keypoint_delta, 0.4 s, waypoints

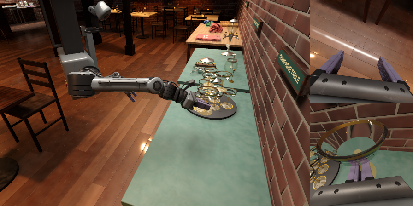R 241 479 737, 92 40 0, 1 -1 -100, 9. L -216 920 1580, 49 87 -1, -7 2 -100, 94. Base. Camera 1450, -1 53 85, 100 1 0

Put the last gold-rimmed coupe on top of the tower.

R526439620494500525500501543 L500500500 B500500500
